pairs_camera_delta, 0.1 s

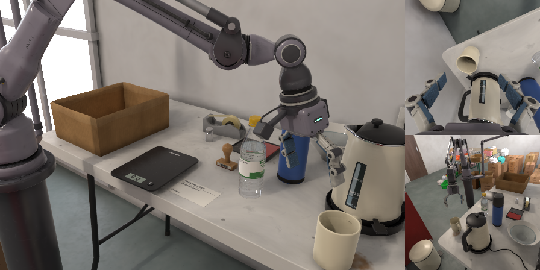R 209 75 680, 28 90 34, -43 -20 88, 106. Camera 535, 1 -91 -41

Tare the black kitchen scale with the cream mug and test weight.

position x=+21 y=+30 z=-3 rotation rx=+5.9 ry=+11.5 rz=+5.1
